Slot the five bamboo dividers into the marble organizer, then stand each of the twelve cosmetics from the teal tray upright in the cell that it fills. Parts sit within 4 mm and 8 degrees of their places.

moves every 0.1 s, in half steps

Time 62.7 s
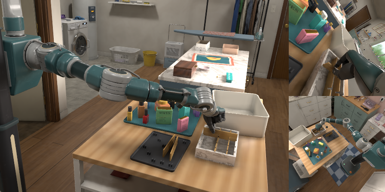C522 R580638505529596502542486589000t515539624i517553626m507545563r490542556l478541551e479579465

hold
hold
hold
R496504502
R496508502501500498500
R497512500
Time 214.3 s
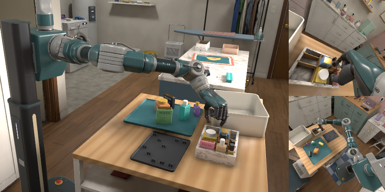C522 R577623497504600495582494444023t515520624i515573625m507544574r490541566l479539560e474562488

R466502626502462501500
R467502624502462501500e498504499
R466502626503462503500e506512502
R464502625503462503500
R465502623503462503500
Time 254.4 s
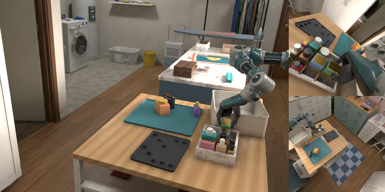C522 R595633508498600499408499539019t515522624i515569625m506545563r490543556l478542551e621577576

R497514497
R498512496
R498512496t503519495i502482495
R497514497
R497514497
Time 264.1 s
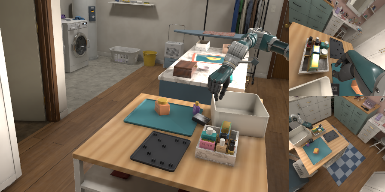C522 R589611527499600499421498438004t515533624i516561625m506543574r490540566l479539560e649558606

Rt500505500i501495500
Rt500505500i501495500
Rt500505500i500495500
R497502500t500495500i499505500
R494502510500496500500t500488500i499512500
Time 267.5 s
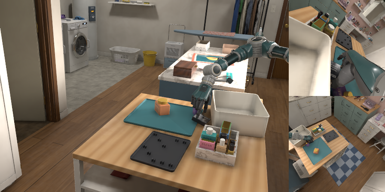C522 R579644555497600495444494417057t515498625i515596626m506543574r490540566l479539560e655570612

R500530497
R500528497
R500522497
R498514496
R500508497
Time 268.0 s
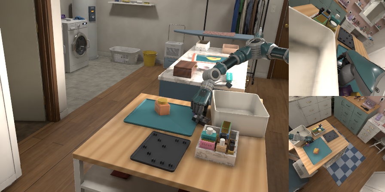C522 R579650555498600494444494417057t515498625i515596626m506543574r490540566l479539560e654572611

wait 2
Rt500499500
Rt500503500i500497500
hold
Ri500497500
Rt500502500i500497500
Rt500502500
Rt500502500i500497500
Rt500502500i500497500
Rt500502500
Rt500502500i500497500
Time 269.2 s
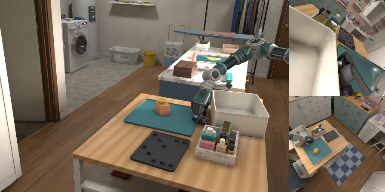C522 R579650555498600494444494417047t515504625i515588626m506543574r490540566l479539560e654572611

Rt500502500i500497500
hold
Rt500499500i500501500
Rt500508500i500492500m500500499r500500499l500500499
Rt501518499i501482499m500500497r500500497l500500497
Rt501523499i502477498l501500497
R497500497m500500497r500500497
R495498496t501523498i502476497m500500497r500500497l501501497
R490492494m500500497
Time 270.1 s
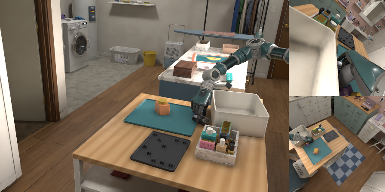C522 R579650555498600494444494417043t515506625i515586626m506543570r490540562l479539556e654573611

R484486491m500500497r500500497
R477480490501500498500m500500497r500500497l500500498
R467478490500500494500
R456476486498500493500m500500497r500501497l500500498
R444482486497500492500
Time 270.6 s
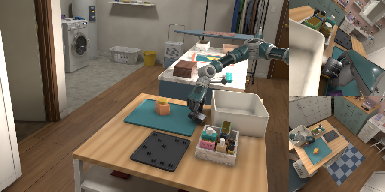C522 R572645553501600493444495417043t515506625i515585626m506543566r490541558l479540553e649573608

R435490486496500489500
R422500486496500486500m500501498r499501499l500501499
R411508484495500485500
R414514484495500485500
R424522487495500488500r500502499l500501499
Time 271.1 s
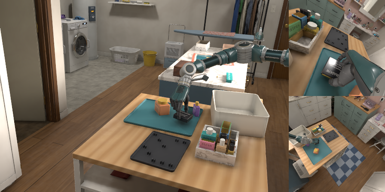C522 R553644549513598489444498417043t515506625i515585626m506544563r490542556l478541551e630575590

R444520491498502493500
R464514496500502497500
R483508498
hold
hold
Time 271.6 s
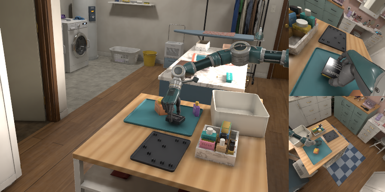C522 R545647548517598487444499417043t515506625i515585626m506544563r490543556l478542550e622574578

hold
R496506499498500499500
R496510499497500497500
R495512496497500497500
R495514496
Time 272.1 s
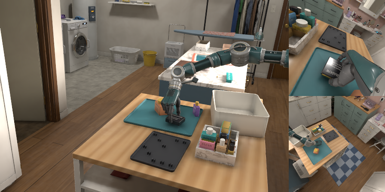C522 R545648548518597486443498418043t515506625i515585626m506544563r490543556l478542550e621575577

R496514499
R497514500
R496512499
R496510499
R496510499
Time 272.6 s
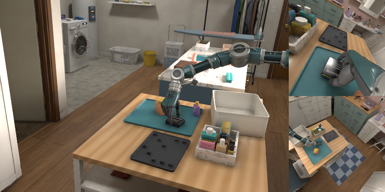C522 R545651547518597485443498418043t515506625i515585626m506544563r490543556l478542550e620576575

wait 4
Rt501522498i502478498m500501500
Rt500511500i501489500
Rt500499500i499500500m500499500
Ri500501500m500499500
Rt500498500i500501500
Rt500498500i500502500
R494504500t500497500i500503500
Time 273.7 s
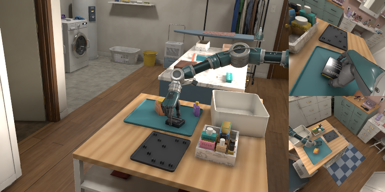C522 R545651547518597486443498418047t515503625i515588626m506544563r490543556l478542550e620576575

Rt500495500i500507500m500499505r500499502l500499501
Rt500497500m500500506r500498506l501498505
Rm500500506r500498504l500498504
Rm500500506r500498506l501499506
R497496497m500500505r500499505
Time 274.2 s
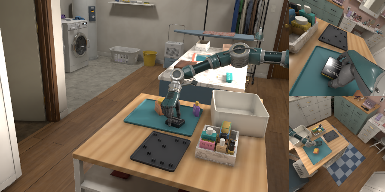C522 R545651548518597486443498418054t515499625i515594626m506544570r490541561l478539555e620576575

R497486497t500498500i500502500m500500504r500499505l501500504
R496470499498502499500t500495500i500504500r500500502l500500502
R497458500498506499500r500500501
R497462500498518496500r500500501
R499478502495534493500
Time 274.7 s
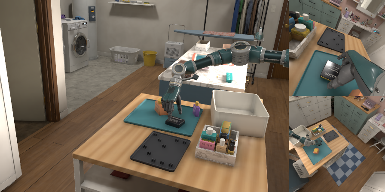C522 R545643547518597484439498421061t515494625i515599626m506544574r490540566l478539559e623574581

R499494502491548489500
R499500502488558490500
R502502501488562490500
R503502503487564491500
R503504503485566493500
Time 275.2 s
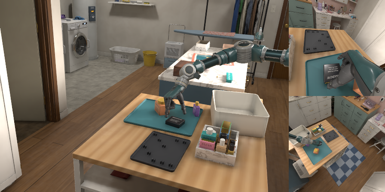C522 R546642548514593466408499460061t515494625i515599626m506544574r490540566l478539559e632574593

R503502503485566495500
R503500500487556497500
R504496495489542498500
R504498493491534498500
R505500494493532499500
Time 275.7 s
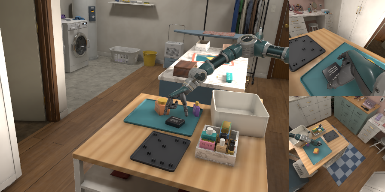C522 R546642548499588453400500502061t515494625i515598626m506544574r490540566l478539559e636567597

R507504495494532500500e530462523
R505502497494530500500
R505502494492530501500
R507504495492530501500
R507510495493532502500
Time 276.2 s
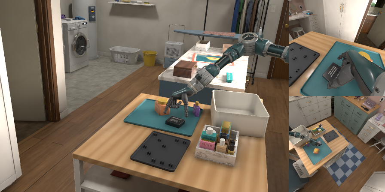C522 R547642548483585449405500532061t515494625i515598626m506544574r490540566l478539559e638566599

R505514497493538502500
R504518498492540503500
R501522498492530503500
R500522497496518502500
hold
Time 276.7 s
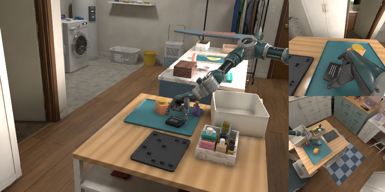C522 R547645548467581451417501556061t515494625i515598626m506544574r490540566l478539559e638571599

R500506497
hold
R498504499500500500500
hold
hold
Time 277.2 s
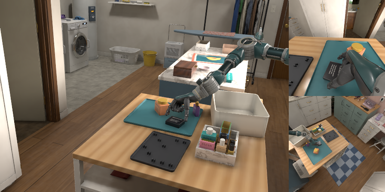C522 R547646548467581451418501557061t515494625i515598626m506544574r490540566l478539559e638571599

hold
hold
hold
R498504499
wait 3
R496510499503500500500
R493518502504502498500
R493530502
R497534500
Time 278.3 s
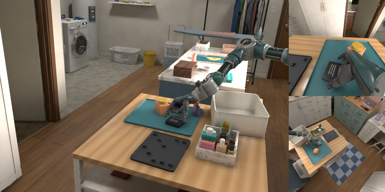C522 R546649549467582453418500558061t515494625i515598626m506544574r490540566l478539559e636571597

R500526497
Rt500501500i500498500
R500504497t500502500
R503502497t500510502i500490502m500500498r500500498l501500499
R501502496t500503500i500497500m500500501r499500500l501500501
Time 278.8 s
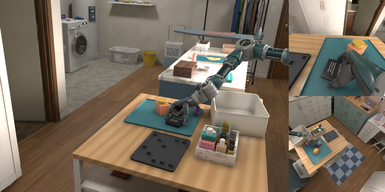C522 R547652549467582453418500558057t515497625i515595626m506544573r490540566l479539559e635572596

Rt500502499m500500501r500500501
Rt500494499r500500501
Rt500494499i500499499
hold
Ri500497500
Ri500495500
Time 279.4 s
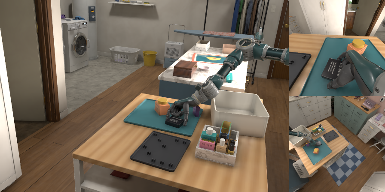C522 R547652548467582453418500558058t515494624i515591625m506544574r490540566l479539560e635572596

hold
Ri500496500
Rt500511501i501492500m500500499r500500499l500500499
Rt500523502i501482499m500500497r500500497l500500497
Rt501534499i502472496
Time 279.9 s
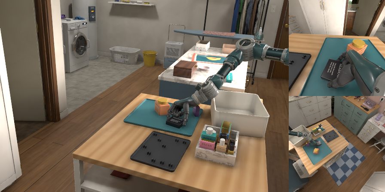C522 R547652548467582453418500558050t515499625i515585626m506544573r490540565l479539559e635572596

Rt501530499i502472496m500500497r500500497l501500497
R498502499t502530498i503470495m500500497r500500497l501501498
R498492499m500500497r500500497l501501498
R498478499501498498500m500500497r500500497l500500498
R497456497505496497500m500500497r500500497l500500498
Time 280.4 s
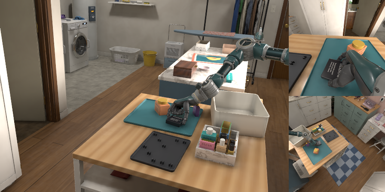C522 R547650548468582453418501557048t515501625i516585626m506544568r490540561l479540555e636571597

R494442498512496492500
R490450497525492487500m500500497r500501497l500501498
R487468497535486480500
R483486496542482476500m500500497l500501498
R481496494546482474500
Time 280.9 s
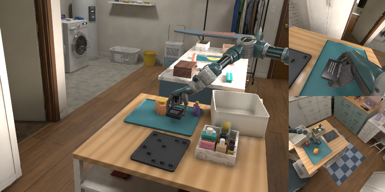C522 R545639549483594471413499549048t515501625i516585626m506544564r490541557l478541552e634569595

R484500494548482475500m500501498r500501499l500501499
R487500494549482476500
R485500495551482478500
R484502494551482481500r499501499
R484504494551482483500
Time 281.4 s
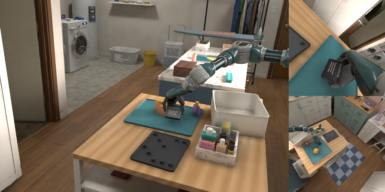C522 R543639550505599514406500534048t515501625i516585626m506545563r490542556l478542551e624574582

R484504494553480485500
R485504495553480487500
R487506494553482487500
R487508494553482490500e495498490
R487508494552482492500e495498490
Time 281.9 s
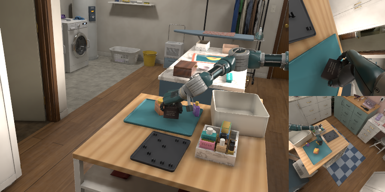C522 R540640551510581558402499517048t515501625i516585626m506545562r490542556l478542551e617580567

R487508497549484495500e498498499
R490510497544486495500
R491512498528490498500
R494516498514494499500
R496514499506498500500
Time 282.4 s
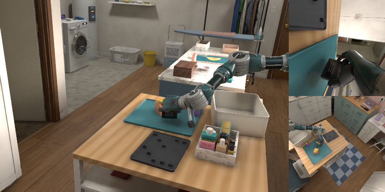C522 R538641551504559581400499506048t515501625i516585626m506545562r490542556l478542551e614583559

hold
hold
hold
R495504496502500501500
R497510495504500501500
R497514495507500501500
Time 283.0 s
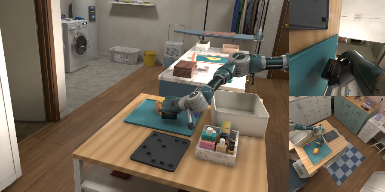C522 R538642551504557582400498506048t515501625i516585626m506545562r490542556l478542551e614584558

R497516495
R495516496
R497514497
R497514497
R495514496
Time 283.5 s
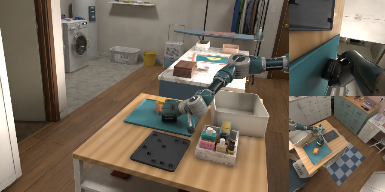C522 R538645551504555583400498506048t515501625i516585626m506545562r490542556l478542551e614585556

R494512498
R495510496
hold
R497502497
Rt503529499r500501500
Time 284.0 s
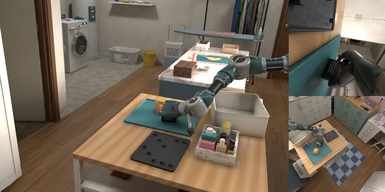C522 R538646551504555583400497506048t515501625i515585625m506545562r490542556l478542551e614586555

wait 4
R495504496t502526499i502473496
Rt501512501i501488500
Rt500499500i500501500
R494504498502500501500
Rt500498500i500501500
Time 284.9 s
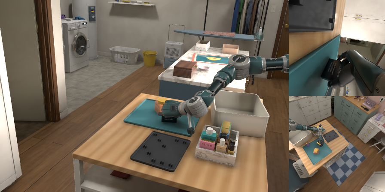C522 R538646551504555583400497506051t515499625i515586626m506545562r490543556l478542551e614586555

Rt500498500i500502500
Rt500497500i500504500
Rt500493499i500512500m500499505r500498503l501498502
Rt500495500m500499506r500498506l500499503
Rt500498500m500501507r500499504l501498505
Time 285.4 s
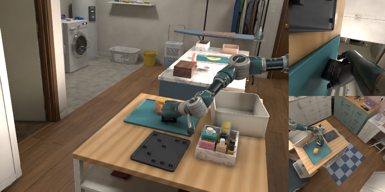C522 R538646551503555583400497506064t515492624i515598626m506544566r490541559l478541553e614586555

Rt500502501m500500506r500500503l500499503
R497498497497500500500t500503500m500500505r500500502
R498492499494500500500m500499504l500500502
R499484502483500501500t500502500r500500502
R497476503472500502500r500500502
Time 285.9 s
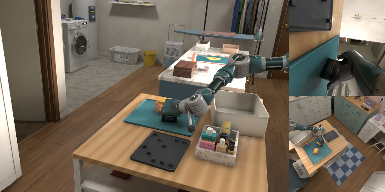C522 R538644551503560580400497506062t515494624i515599626m506544574r490541563l478540557e615584558

R499468504456500502500r500500502l500500502
R500464506445500503500r500500502
R501466508438500505500
R501470508434500504500r500499501l501500501
R499476507434500504500
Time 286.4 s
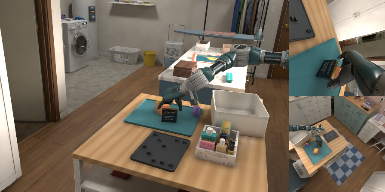C522 R539637552501587549400497507061t515495625i515599626m506544574r490541565l478540559e621575578

R499480507435500505500l501499501
R498486506444500504500
R498492506456500502500
R499498502475500502500
R497502500489500501500
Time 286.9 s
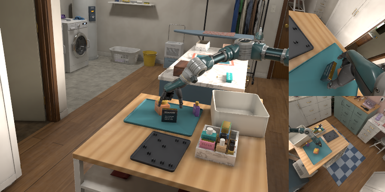C522 R539633552498600501400498508061t515495625i515599626m506544574r490540566l479539560e630570590

hold
hold
R498508499500498500500
R498514499497498500500
R498526499
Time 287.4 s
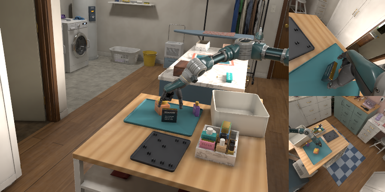C522 R539635552498600499400499507061t515495625i515599626m506544574r490540566l479539560e630570590

R498534499
R498532499
R497522497t500502500i500498500
Rt500504500i500495500
Rt500504500
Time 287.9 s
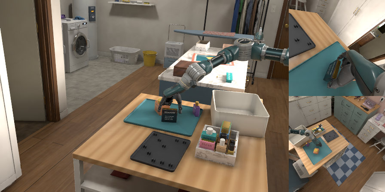C522 R539640552498600498400499507058t515497625i515596626m506544574r490540566l479539560e629571590

Rt500504500i500496500
Rt500504500i500496500
Rt500504500i500496500
Rt500504500i500496500
Rt500499500i500496500
Rt499500500i499500500
Rt500511500i500490500m500500499r500500499l500501498
Rt501523499i501480499m500500497r500500497l500500497
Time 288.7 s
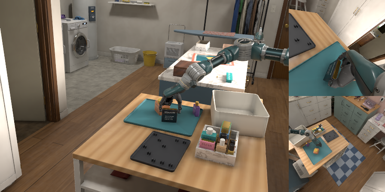C522 R539640552498600498400499507049t515502625i515589626m506544574r490540566l479539560e629571590

Rt501529498i502472498l501500497
R498500499m500500497r500500497l501500497
R498490499t501529497i502471496m500500497r500500497
R500476497m500500497l500500498
R505452491500496500500m500500497r500500497l500500498
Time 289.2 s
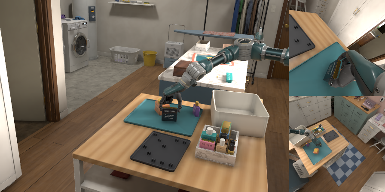C522 R539638552498600498400499507046t515504625i515588625m506544569r490540561l479539555e630570590

R513430485500490500500e545488552
R533414471501480498500m500500497r500501497l500501498e555484558
R556412453501468498500e563480562
R573418439500458500500e564484563
R583432431500452500500m500501497r500501498l500501498
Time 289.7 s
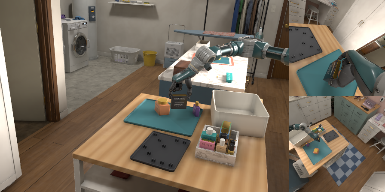C522 R550617544498600498401498486046t515504624i515587625m507544565r490540558l479540553e636569597

R587458427500448497500
R587482427501448498500
R587494427501448498500r499502499l500501499
R587500427500450497500
R587502427500450497500
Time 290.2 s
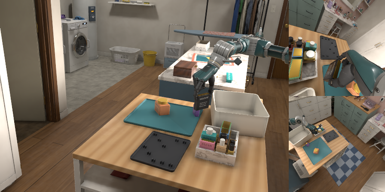C522 R573611527500600498417499444047t515504624i515587625m507545563r490542556l478542551e640567601

R587504427498448499500e547506538
R587504427498448499500
R585508428500450497500
R577520435500454497500
R567532444500460497500
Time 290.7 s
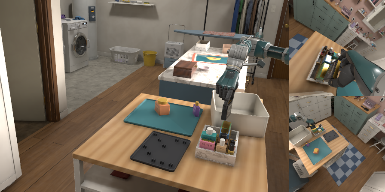C522 R596612509501600498450499414047t515504624i515587625m507545563r490543556l478542551e639568600

R544532461500474500500
R524526478500486500500
R509514489
R502506494498498499500
R498502496
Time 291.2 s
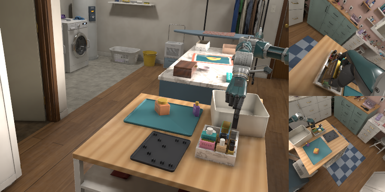C522 R603617504501600498462499408047t515504624i515587625m507545563r490543556l478542551e637569598

hold
hold
hold
R501504498504498501500
R503508500506498502500
R501514498
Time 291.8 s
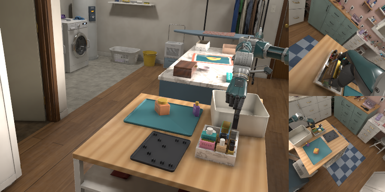C522 R603618504501600500462500407047t515504624i515587625m507545563r490543556l478542551e637569598

R500522497
R500538497
R500548497
R498542499
R497530497
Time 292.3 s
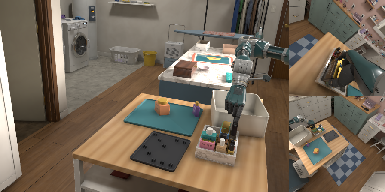C522 R604627505501600500462500407047t515504624i515587625m507545563r490543556l478542551e637568598

hold
R498506496
hold
hold
R500506497
R500510497
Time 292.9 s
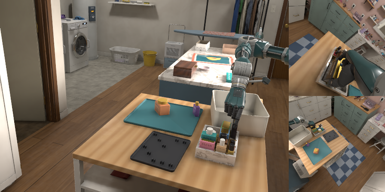C522 R603629505500600500462500407047t515504624i515587625m507545563r490543556l478542551e636568597

R501512496
R501514496
R500514497
R497514497502500501500
R497514497e539496534
